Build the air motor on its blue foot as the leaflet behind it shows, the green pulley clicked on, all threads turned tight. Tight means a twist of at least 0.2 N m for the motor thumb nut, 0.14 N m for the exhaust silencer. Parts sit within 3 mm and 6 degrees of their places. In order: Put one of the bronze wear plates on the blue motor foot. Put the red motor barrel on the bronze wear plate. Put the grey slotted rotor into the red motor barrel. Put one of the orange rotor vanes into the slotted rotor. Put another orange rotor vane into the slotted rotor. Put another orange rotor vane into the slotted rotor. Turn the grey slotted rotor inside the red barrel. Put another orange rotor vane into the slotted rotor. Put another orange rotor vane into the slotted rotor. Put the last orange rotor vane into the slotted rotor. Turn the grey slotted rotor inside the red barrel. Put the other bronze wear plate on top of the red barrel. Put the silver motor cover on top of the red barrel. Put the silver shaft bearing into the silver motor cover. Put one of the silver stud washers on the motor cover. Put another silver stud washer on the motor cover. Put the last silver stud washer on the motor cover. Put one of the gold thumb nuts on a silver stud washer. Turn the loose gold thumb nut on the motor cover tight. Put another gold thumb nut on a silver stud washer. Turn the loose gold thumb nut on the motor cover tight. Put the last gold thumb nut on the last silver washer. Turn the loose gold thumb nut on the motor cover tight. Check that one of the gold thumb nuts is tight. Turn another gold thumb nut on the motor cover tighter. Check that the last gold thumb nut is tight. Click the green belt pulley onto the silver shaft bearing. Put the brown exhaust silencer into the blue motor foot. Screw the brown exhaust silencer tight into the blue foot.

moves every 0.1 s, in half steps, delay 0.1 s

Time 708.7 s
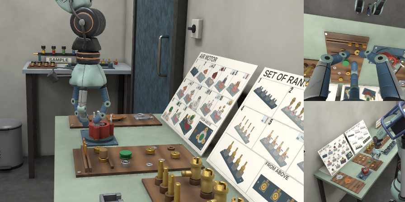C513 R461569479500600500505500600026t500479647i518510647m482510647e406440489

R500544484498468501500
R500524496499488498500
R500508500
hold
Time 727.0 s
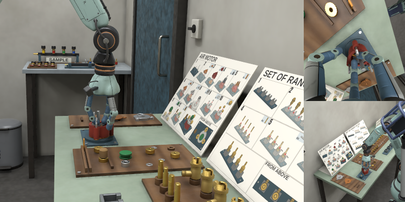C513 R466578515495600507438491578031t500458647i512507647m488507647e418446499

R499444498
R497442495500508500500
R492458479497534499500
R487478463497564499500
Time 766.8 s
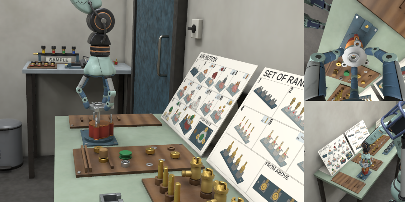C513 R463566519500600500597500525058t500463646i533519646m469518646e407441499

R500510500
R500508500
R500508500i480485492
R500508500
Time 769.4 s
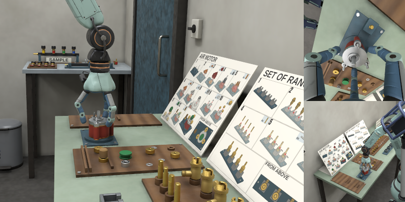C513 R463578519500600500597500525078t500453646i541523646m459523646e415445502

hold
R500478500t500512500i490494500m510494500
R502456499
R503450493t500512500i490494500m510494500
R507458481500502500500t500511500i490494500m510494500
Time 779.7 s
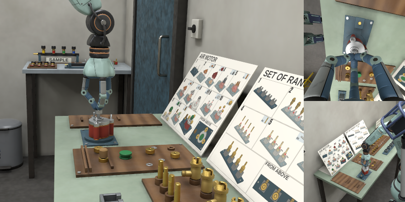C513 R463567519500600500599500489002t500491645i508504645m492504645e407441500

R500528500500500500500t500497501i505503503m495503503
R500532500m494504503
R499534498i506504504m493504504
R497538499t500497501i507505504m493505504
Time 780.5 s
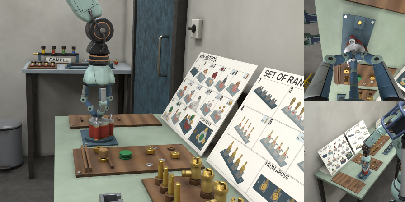C513 R463572519501600500599499490008t500485647i510504644m490504644e411443501

Rt500513493i487494493m513494493
hold
R497530499
R497532499t500514493i485492491m515492491
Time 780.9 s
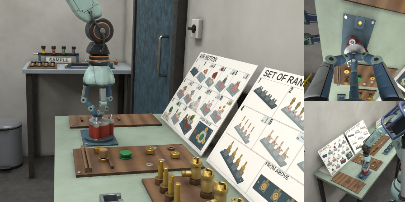C513 R463573519501600500599499490004t500489645i508504643m492504643e411443501

Rt500516491i482490488m518490488
Rt500519489i479488486m521488486
Ri478487485m522488485
Rt500521488i477486484m523487484
Ri476486483m524487483
R500534500
R500536500
hold
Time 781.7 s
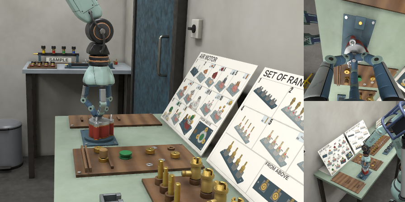C513 R463573519501600500599499489003t500489644i508505642m492504642e412443501

hold
R500522500t500511495i487492493m513493493
R500508500t500501500i499500500m501500500
R500500500t500498500i502501500m498501500
R497490499t500498500
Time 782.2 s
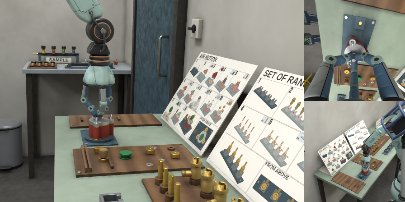C513 R463573519500600500599500489004t500489645i508505643m491504643e411443501

R499480498t500499499
R500472500
R500476500
R500480500t500498501i502501502m498501502
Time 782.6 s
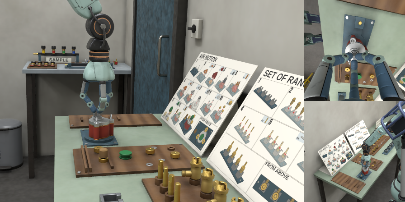C513 R463569519500600500599500490008t500487644i510506643m490506642e408442500

R500488500t500496502i504502503m496503503
Rt500496502i505503503m495503503
Rt500497501i504502502
Ri503502501m497502501
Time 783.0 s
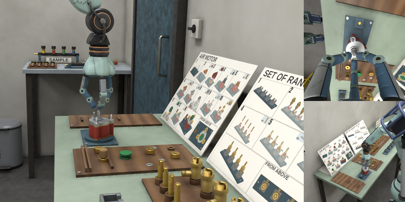C513 R463566519500600500599500489016t500483646i513508645m487508645e406441499

Rt500498500i502501501m498501501
Rt500490504i509505504m491505504
Rt500470506i526515506m474515506
Rt500454504i543525503m457525503
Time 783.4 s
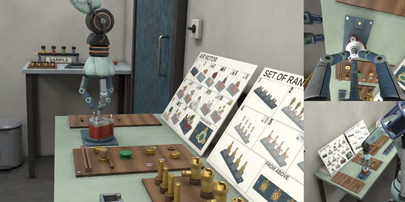C513 R463566519500600500599500490031t500476649i520512648m480512648e406441499

Rt500449496i546526497m455526497
Rt500465494i532519494m468519494
Rt500482495
Rt500493498
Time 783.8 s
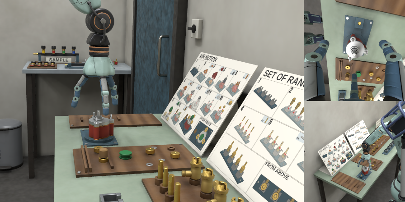C513 R463566519500600500599500490141t500421648i567539648m433539648e406441499

Rt500498499i502501499m498501499
R502498499t500506501i496497500m505497500
R513492494t500514500i490494500m510494500
R530488488i490494500m510494500
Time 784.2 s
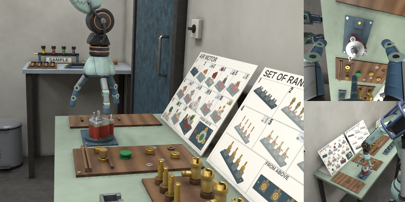C513 R463566519500600500599500490140t500421647i567539647m433539647e406441499

R555488475t500509499i491495499m509494499
R576492467t500506500i491495500m509494500
R589496462t500505500i491494500m510494500
R593500460t500505500i490494500m511494500
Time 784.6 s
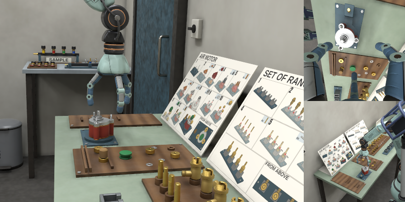C513 R476563513500600500599500489112t500434647i555532647m445531647e412443499

R594508459t500506500i490494500m510494500
R590518459t500508500i490494500m510494500
R583538463499498498500t500509500i490494499m511494498
R570558469t500509500i490494495m511494494
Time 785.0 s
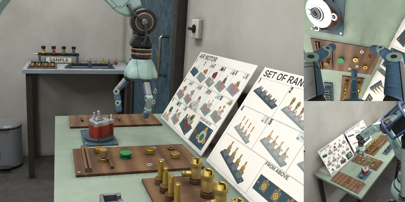C513 R496566504499600500599501490088t500443647i543525647m458524647e426451497

R550574479t500508499i489494490m510494489
R529578487t500508499i489494487m510494488
R513564494t500512494i490495491m509495492
R504542500t500512491i491495495m510495496
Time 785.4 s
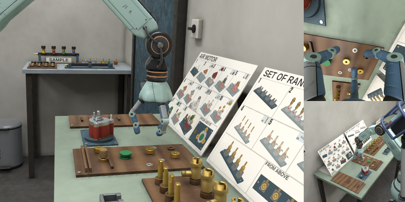C513 R506581500499600500600501490059t500454646i528516635m472516635e439462496

R500522500t500512489i492495499m508496499
Rt500512491i495497499
Rt500509495i497498500
Rt500507498
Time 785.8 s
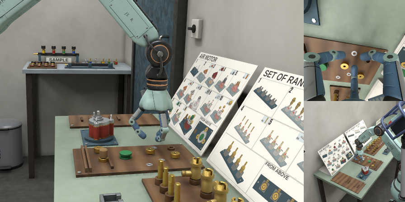C513 R506585500500600499600500490035t500470634i520512633m480512633e442465496

Rt500505500
R500510500t500505500
R500524500t500503500
R500530500
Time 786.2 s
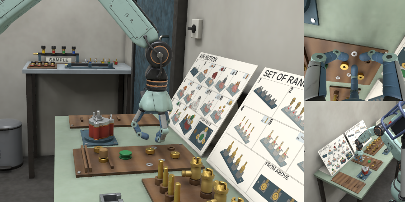C513 R506587500500600499600500490029t500477633i519511633m481511633e442466496

R500528500
R498520501
hold
hold
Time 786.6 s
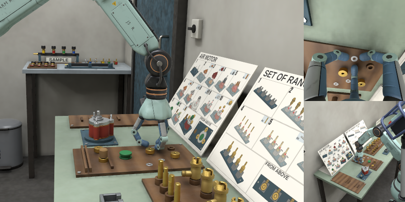C513 R506592500500600499600500490029t500478633i519511633m481511633e445469497

R499502498
R499506498
R500508500
R500508500
hold
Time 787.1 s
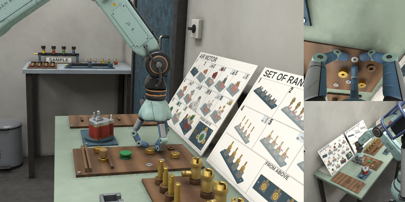C513 R506593500500600500600500490029t500478633i519511633m481511633e445469497

hold
Rt500504500i496498500m504497500
hold
Rt500504500i496498500m504498500
Rt500503500i496498500m504498500
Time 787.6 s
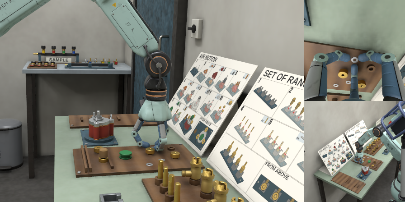C513 R506593500500600500600500490021t500481632i516509632m484509632e445469497

Rt500503500i496498500m504498500
Rt500503501i496498501
Rt500503501i496498501m504498501
Rt500504501i496498501m504498501
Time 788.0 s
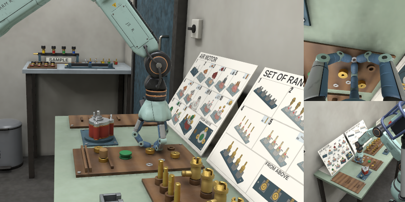C513 R506593500500600500600500490013t500485632i512507632m488507632e445469497

Rt500500499i499499500m501500500
R500506500t500502498i497498497m503498497
Rt500502497i496497496m504497496
Rm503498497
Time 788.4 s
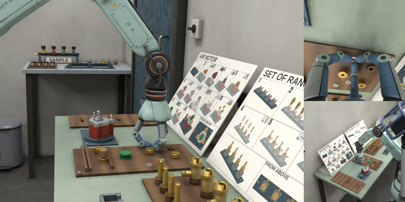C513 R506593500500600500600500490011t500485632i511507632m489507632e445469497

hold
Rt500503499i497497498
hold
hold
R500492500
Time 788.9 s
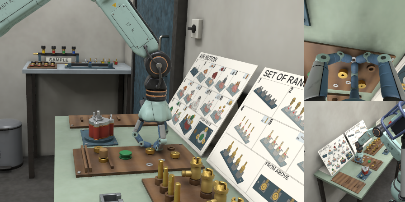C513 R506593500500600500600500490011t500485632i510507632m490507632e445469497

R500478500
R498464501500502500500i498497498m502496498
R495452503500506500500
R484436512500514500500
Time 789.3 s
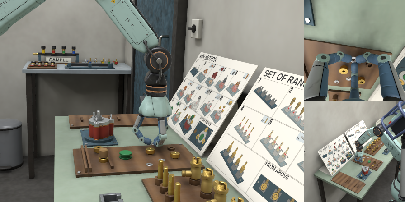C513 R506589500500600500599500490011t500485632i510506632m489507632e443467496

R469424522500522500500
R448432534500532500500
R429452546498540501500
R419474555498542501500
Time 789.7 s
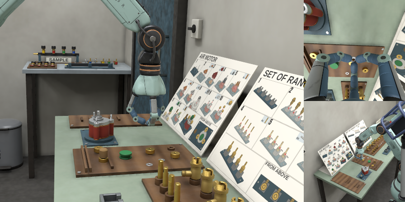C513 R499575505501600499597499474011t500485632i510506632m489506632e433456498

R416492554501540502500
R421502551501532502500
R428506547501524502500
R445508536501514502500
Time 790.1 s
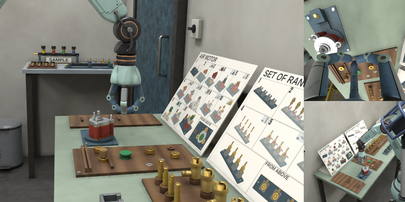C513 R481571516501600499585499447011t500485632i510506632m489506632e421448501

R465510524
R485506509500502500500
R497502502
hold
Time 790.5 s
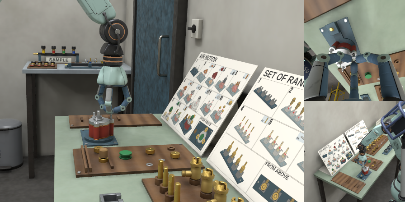C513 R473573522501600499581499442011t500485632i510506632m489506632e417446503

hold
R500504500504500500500
R500506500506500499500
R501508497504500500500
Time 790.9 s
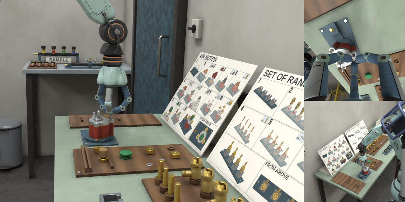C513 R473573522501600500581499441011t500485632i510506632m489506632e417446503

R500508500
R500510500
R500510500
R500512500
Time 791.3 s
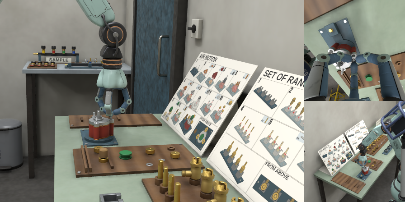C513 R473575522501600502581501441011t500485632i510506632m489506632e418447503

R500514500
R500512500
R500508500
R500504500
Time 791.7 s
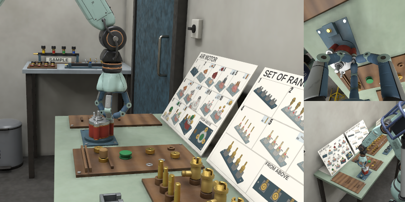C513 R473578522501600502581501441011t500485632i510506632m489506632e420448503

hold
hold
Ri499498499m502499499
Rt500501500i500499500m501500500
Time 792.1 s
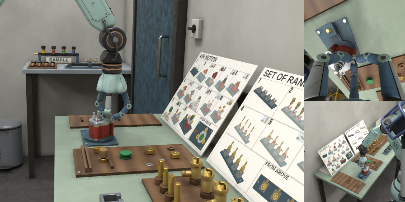C513 R473578522501600502581501441010t500485632i511506632m489506632e420448503

Rt500499500i501501500m499500500
Rt500496500i503502500m497501500
Rt500494500i504503500m495502500
Ri506504500m494504500
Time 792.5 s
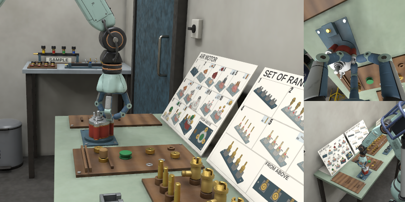C513 R473578522501600502581501441015t500483633i512507632m487507632e420448503

hold
hold
hold
hold
hold
